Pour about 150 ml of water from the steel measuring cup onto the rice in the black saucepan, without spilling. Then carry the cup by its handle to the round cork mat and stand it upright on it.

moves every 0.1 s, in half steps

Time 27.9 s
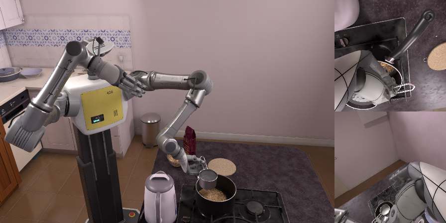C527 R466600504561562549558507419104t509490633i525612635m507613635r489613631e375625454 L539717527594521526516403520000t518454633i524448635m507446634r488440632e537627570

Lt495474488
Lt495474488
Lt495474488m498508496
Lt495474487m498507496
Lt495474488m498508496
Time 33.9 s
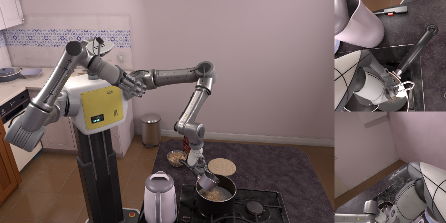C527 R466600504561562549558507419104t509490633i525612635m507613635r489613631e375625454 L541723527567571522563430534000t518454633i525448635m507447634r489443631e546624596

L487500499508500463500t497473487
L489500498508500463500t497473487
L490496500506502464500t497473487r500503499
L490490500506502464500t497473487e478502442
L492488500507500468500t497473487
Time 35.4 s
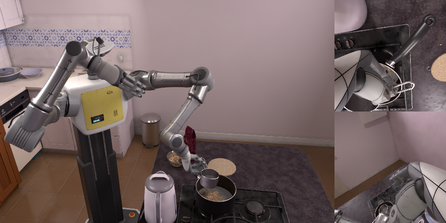C527 R466600504561562549558507419104t509490633i525612635m507613635r489613631e375625454 L540719529589534529527407526000t518454633i525448635m507447634r489442631e540625577

L516486558505482495500t496473488r500503499
L522482575506476492500t496474488
L525480587508472490500t496473488
L527482596508470490500t496473487
L532488599508468492500t496473487e513490546
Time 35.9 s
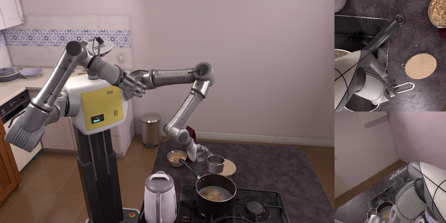C527 R466600504561562549558507419104t509490633i525612635m507613635r489613631e375625454 L547715552582526551514404525000t518454633i525448635m507447634r489442632e544622587

L535496603507464494500t496473487
L537502604505464495500t496474488
L538510606501464498500t496474487r500504499
L537514604500462500500t496474487
L536526600500464500500t496474487
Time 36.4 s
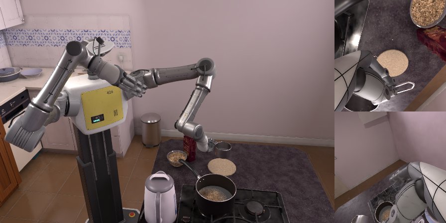C527 R466600504561562549558507419104t509490633i525612635m507613635r489613631e375625454 L557718580561522576505403525000t518454633i525448635m507447634r489443632e548622606

L534538593500468498500t496474488i495520490r500504498
L529554579500474498500t495474488r500504498e509544547
L523568560500480500500t495474488e508554527
L512576540500488500500t495474488e507554503
L505576519t495474488e505550478
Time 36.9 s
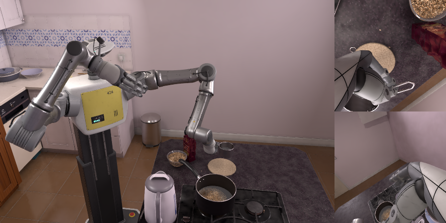C527 R467600504561562549558507419104t509490633i525612635m507613635r489613631e375625454 L563735597545521587500403524000t518454633i524448635m507447634r489443632e550633617

L500572508t495474488e504548474
L497566505498500499500t495474488
L497558505t495474488
L497550505t495473488
L497544503t495473488
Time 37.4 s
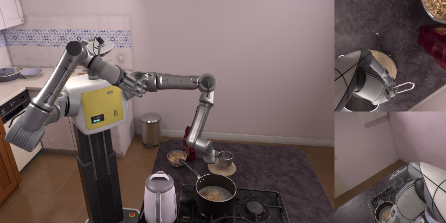C527 R466600504561562549558507419104t509490633i525612635m507613635r489613631e375625454 L563752598545521587499403524000t518454633i524448635m507447634r489443632e551644612

L499536502t495473487
L496530501t495473487
L496522501t495474487
L496512501t495474487
Lt495474487r500503499
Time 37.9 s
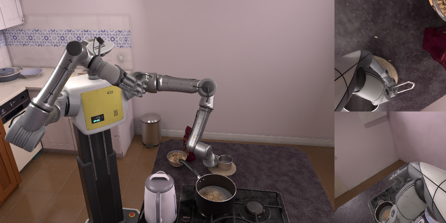C527 R466600504561562549558507419104t509490633i525612635m507613635r489613631e375625454 L563758598545522587499403525000t518454633i524448635m507447634r489444631e550650609

Lt495474488
Lt495474488
Lt495474488r500503499
Lt495474488
L498496499t495474488
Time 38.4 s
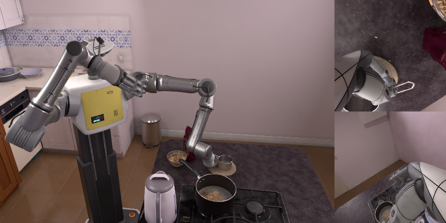C527 R466600504561562549558507419104t509490633i525612635m507613635r489613631e375625454 L563758598545522586499403525000t518455633i524448635m507447634r489444632e550650610

Lt495474488
Lt495474488
Lt495473488r500504499
Lt495473488
Lt495473488
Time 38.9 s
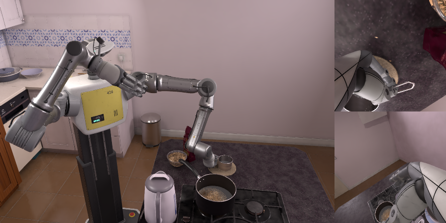C527 R466600504561562549558507419104t509490633i525612635m507613635r489613631e375625454 L563758598545522586499403525000t518454633i524448635m507447634r489444632e550650609

Lt496481492i497514493m499505497r500503499
Lt499494498i499504498m500502499r500501500
Lt500501500i500499500m500499500r500499500
hold
Lt500501500m500499500r500499499
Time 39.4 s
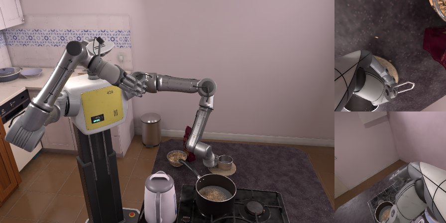C527 R466600504561562549558507419104t509490633i525612635m507613635r489613631e375625454 L563758598545522586499403525000t517457634i524445636m506446634r489442633e550650609

L496498501t500501500i499500500m500498500r500499499
Lt500502500i500498500m500496500r500497500
Lt499507500i500492500m500491501r500494500
Lt498511500i501488500m500488501r500491499
Lt498512500i501486501m500489501r500492499
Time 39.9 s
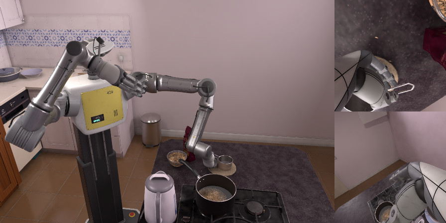C527 R466600504561562549558507419104t509490633i525612635m507613635r489613631e375625454 L563758598545522586499403525014t516466634i524436636m506435635r489434631e550650609

Lt499507500i500492500r500494500
Lt500501500
L495498497i500499499m500499500
L491496488
L486494477
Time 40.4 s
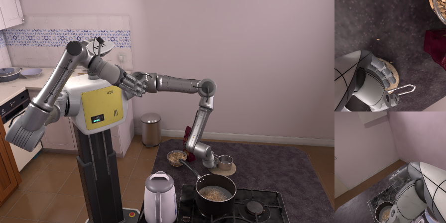C527 R466600504561562549558507419104t509490633i525612635m507613635r489613631e375625454 L562758596545522586499403525022t515469634i525430635m506431635r489430632e550650609

L480490466
L476486458502500500500t500501500i500499500m500498500r500498500
L476474460e495488462
L482458469t500503500i500498500m500497500r500497500
L487446479t499504500i500497500m500497500r500497500
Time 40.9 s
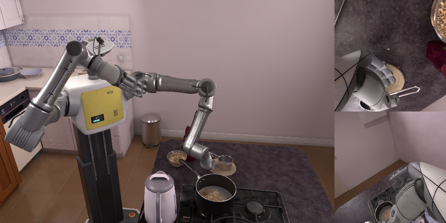C527 R466600504561562549558507419104t509490633i525612635m507613635r489613631e375625454 L558752587545521586499403524026t515470634i525429635m506428635r488427632e550648602

L488436484t500502500
L489428486t499504500i500495500m500496500r500496500
L490426486t500502500i500498500m500498500r500498500
L490426484t499505500i500495500m500495500r500495500
L490432484t500502500i500498500m500498500r500498500
